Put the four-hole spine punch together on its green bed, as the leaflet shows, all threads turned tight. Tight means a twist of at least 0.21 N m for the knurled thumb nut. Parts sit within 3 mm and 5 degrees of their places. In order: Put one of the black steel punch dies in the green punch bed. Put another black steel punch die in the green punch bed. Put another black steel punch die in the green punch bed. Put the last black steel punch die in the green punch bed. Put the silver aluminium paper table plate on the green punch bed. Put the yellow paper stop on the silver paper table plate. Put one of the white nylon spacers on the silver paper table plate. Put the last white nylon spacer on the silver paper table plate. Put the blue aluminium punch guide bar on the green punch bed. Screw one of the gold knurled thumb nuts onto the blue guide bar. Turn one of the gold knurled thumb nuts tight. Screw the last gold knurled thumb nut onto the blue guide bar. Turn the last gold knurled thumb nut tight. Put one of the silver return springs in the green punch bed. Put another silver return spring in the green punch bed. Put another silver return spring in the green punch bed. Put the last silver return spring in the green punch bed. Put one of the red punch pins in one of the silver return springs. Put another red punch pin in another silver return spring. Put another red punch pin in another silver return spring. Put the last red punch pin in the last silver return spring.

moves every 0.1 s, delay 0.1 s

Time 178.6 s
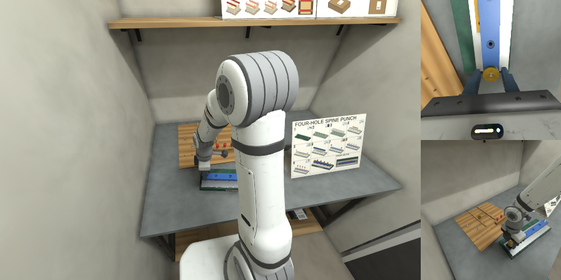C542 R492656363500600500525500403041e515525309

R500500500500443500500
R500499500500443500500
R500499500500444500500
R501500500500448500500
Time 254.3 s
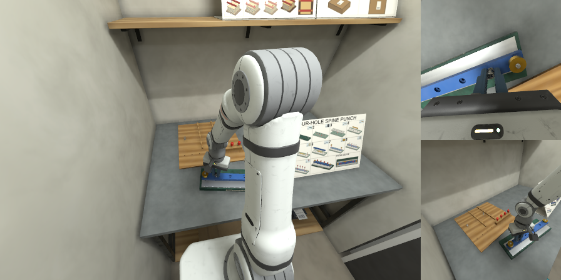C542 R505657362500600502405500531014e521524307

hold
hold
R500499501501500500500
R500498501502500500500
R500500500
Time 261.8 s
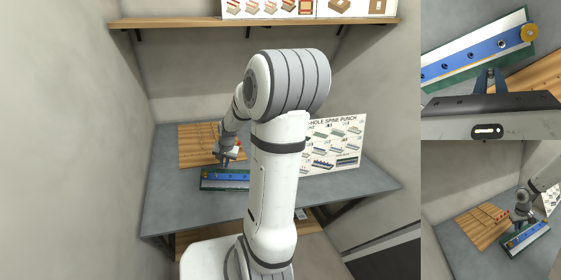C542 R519650368499600500405499532014e527523306

R517504480
R509504490
R503502498
hold
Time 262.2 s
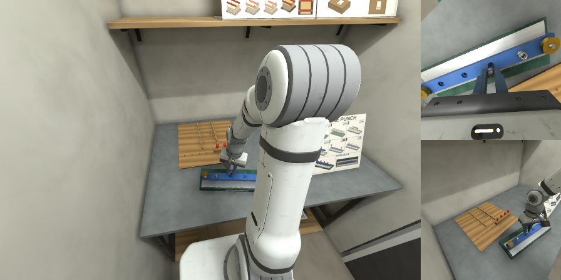C542 R524652363500600500405500531014e528522303

hold
R500500500
hold
R500501499500500500490
R499505498
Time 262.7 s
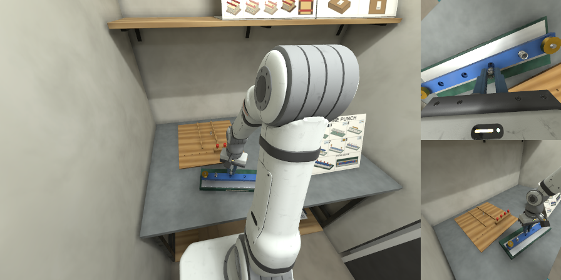C542 R524652363500600500405500532014e528522303

R498510496
R498511497
R499509499
R500506500
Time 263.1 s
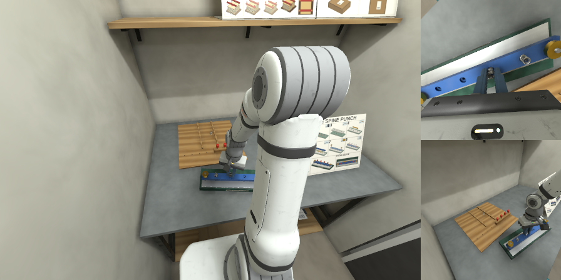C542 R523656362500600500405500532014e528523306

hold
hold
R500499500501500500500
R500498501
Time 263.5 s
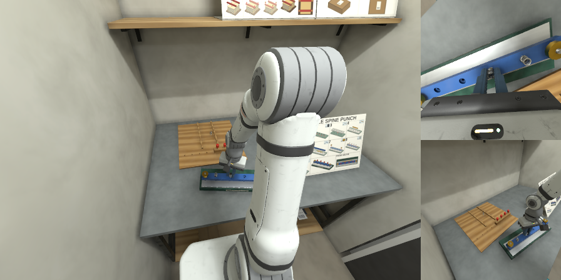C542 R523656362500600500405500532014e528523306

R500500501
R500503500
hold
hold
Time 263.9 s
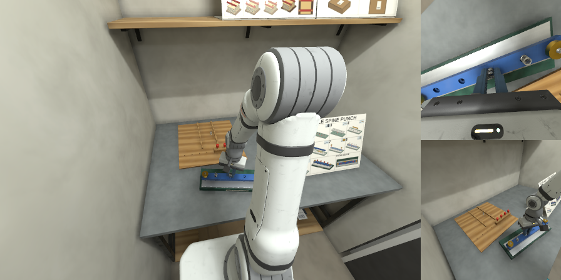C542 R523657362500600501405500532014e528523307

hold
R500501500
R500503500500500500510
hold
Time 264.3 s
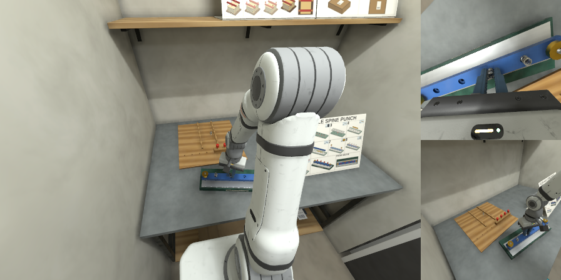C542 R523658362500600501405500532015e528524307

hold
hold
R500498500
R500489500
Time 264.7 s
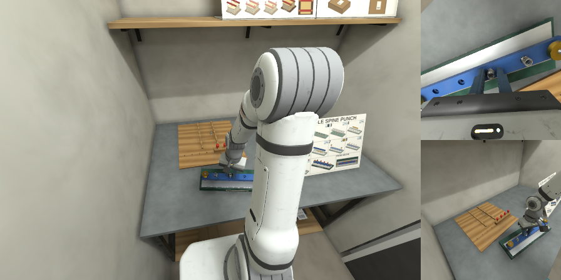C542 R523658362500600501405500532024e528524307

R500479502
R497477511
R494483524500502500503
R491493539500510500500
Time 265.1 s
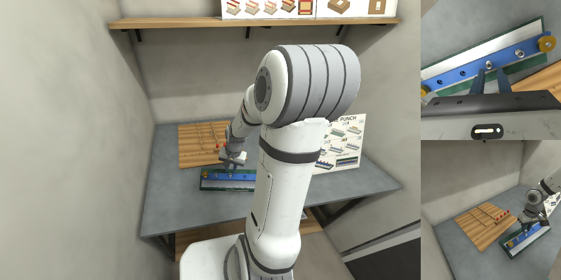C542 R522649367500600501405500533024e528522304

R488500549500517500500
R486504555500518500500
R486505557500517500500
R486506557500516500500
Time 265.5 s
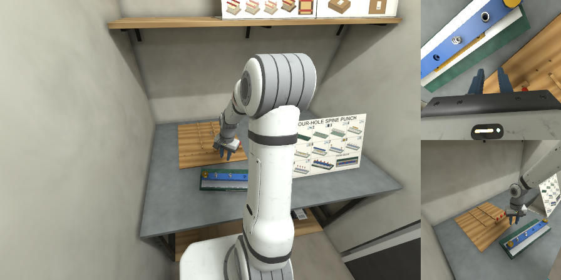C542 R516650390500600500417500555027e525530320

R486506557500515500500
R486506558501515500500
R486505558501516500500
R486505557500516501500
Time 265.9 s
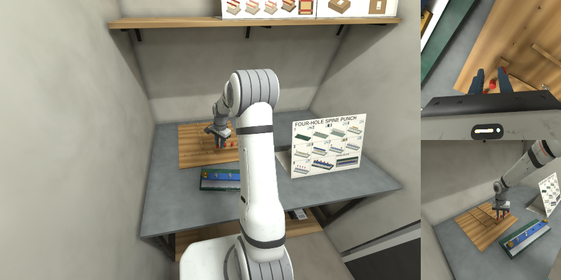C542 R510652415501600500432500573027e521542338

R486506557500515501500
R486506558501515500500
R486506557501516500500
R486507555501517500500
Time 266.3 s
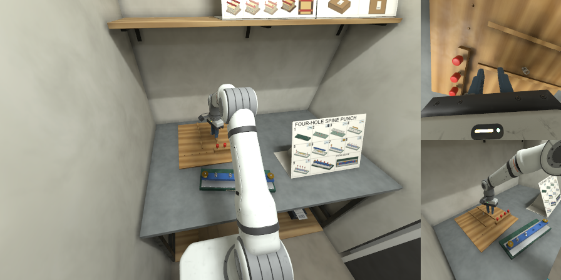C542 R503655439500600499451501587027e517561355

R488509551501517500500
R491512538501511500500
R494515524
R497510512
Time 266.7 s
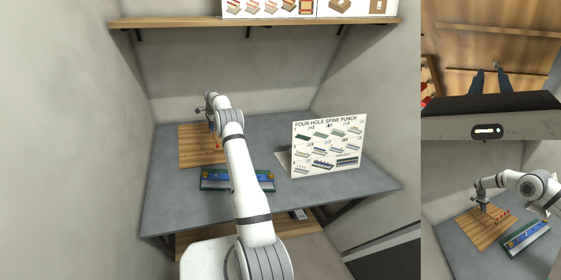C542 R499660456500600499466501594027e515584366

R499504504
hold
hold
hold
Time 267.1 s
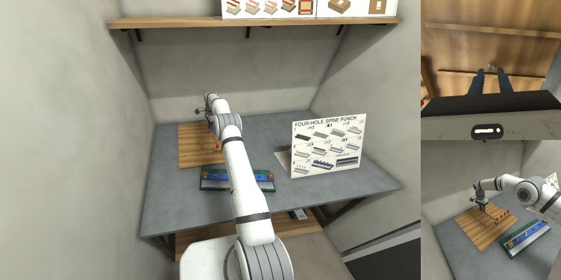C542 R499661457500600500466500594027e514586367

R501507500
R502513501
R502515501
R501511500
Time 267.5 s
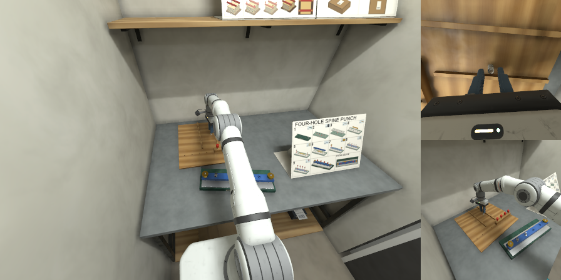C542 R499665457500600500466500594027e515588367

R500510499
R500509500
R500506500
hold
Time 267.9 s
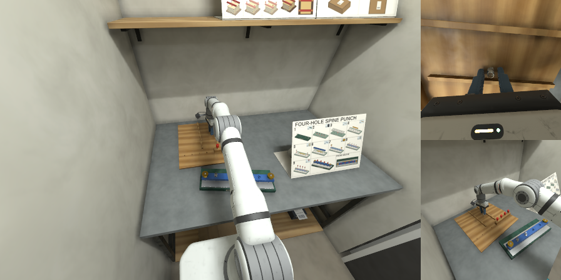C542 R499669457500600500466500594027e515590368

hold
R500499500500500500484
hold
hold
hold
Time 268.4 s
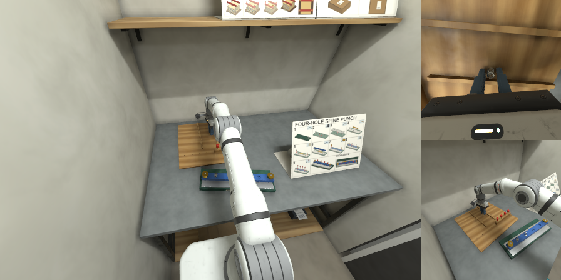C542 R499669457500600500466500594014e515590368

hold
hold
R500488500
R501475498
R504470491
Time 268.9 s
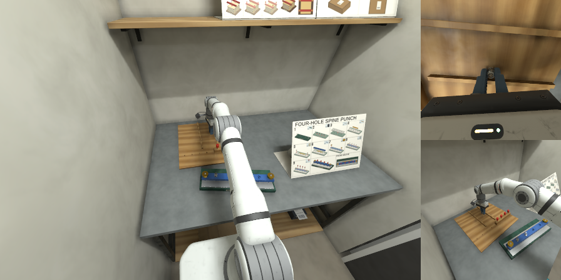C542 R499666457500600500466500594014e515587367

R508473482500499500500
R514479467500493500500
R520484453500487500500
R524488445499486500500
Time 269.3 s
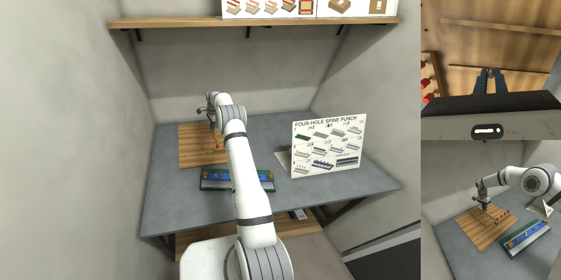C542 R504656447500600501459499591014e518565357

R524490444499487500500
R524492444499487500500
R525492443499487500500
R524492443499487500500
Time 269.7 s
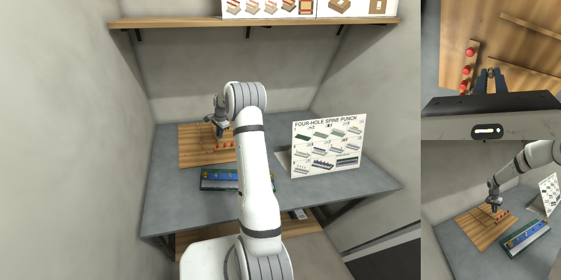C542 R515651423500600501442499581014e524544340

R524492444499487500500
R524491444499487500500
R525491444499487499500
R525492444499487499500
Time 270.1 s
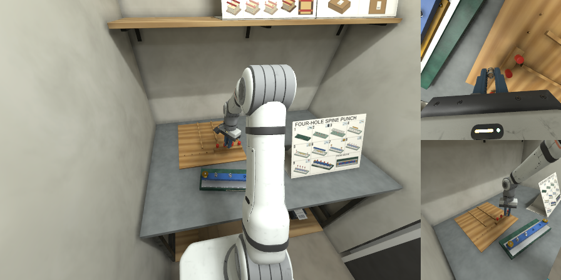C542 R525648399499600501427499568014e529531323

R525492444499487500500
R524492444499486500500
R523494447499486500500
R519501456499489500500
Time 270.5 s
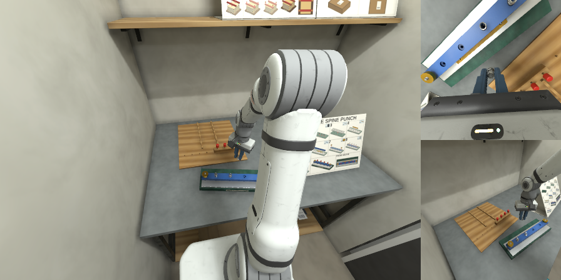C542 R536645375499600501415499552014e533522304

R515509467499493500500
R509517483
R503521494
R500515500
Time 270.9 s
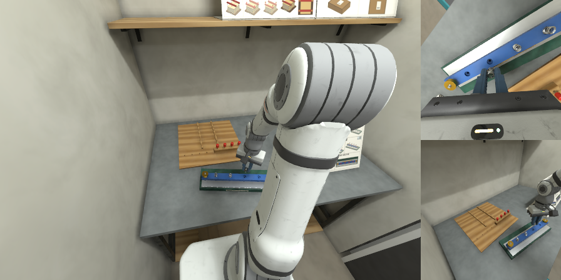C542 R541650363499600500410499544014e534522302

R500505500
hold
R500500500
hold
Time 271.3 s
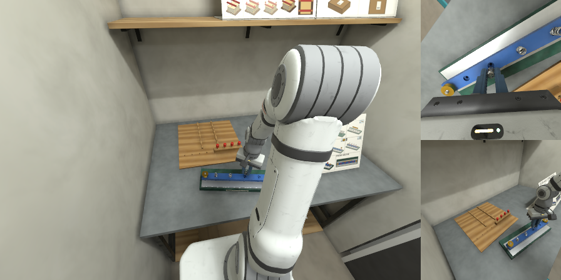C542 R541652363499600500410500544014e534522304

hold
R499504498501500499490
R498509497
R498511497
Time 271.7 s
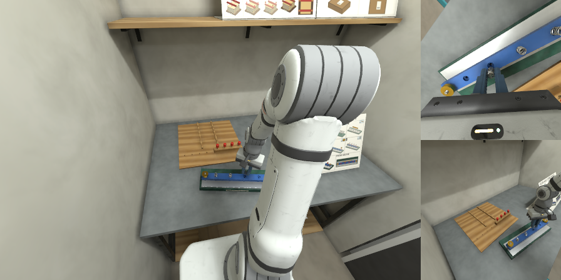C542 R541654362500600500410500544014e534523304

R499509499
R500506500
R500502500
hold
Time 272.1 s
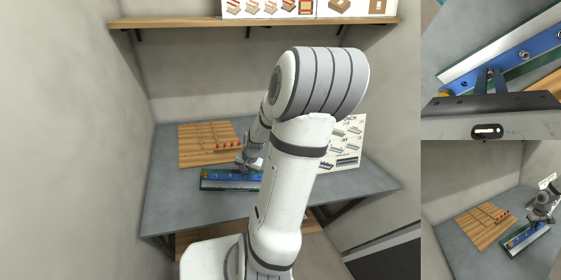C542 R541657362500600500410500544014e535523307

hold
R500501500
R500502500500500500510
R500502500
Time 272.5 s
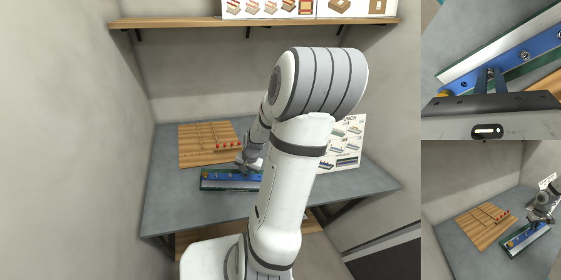C542 R541657362500600500410500544015e535524307

hold
hold
R500498500
R500488500
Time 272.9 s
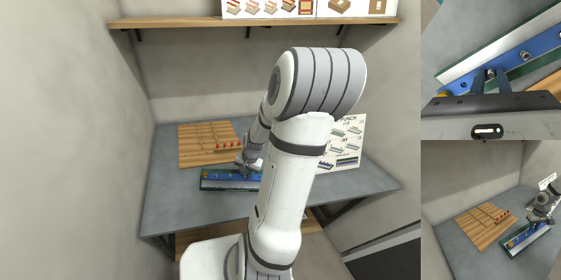C542 R541657362500600500410500544024e535524307

R500479502
R500479511500504500500
R501484521500510500500
R501492525500524500500
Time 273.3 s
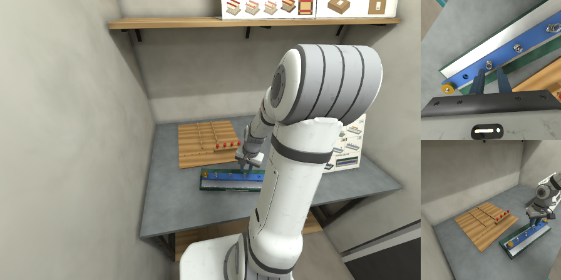C542 R541649366500600501414500551024e534522303

R501497526500537500500
R501500531500543500500
R501502538500544500500
R501503540500544500500
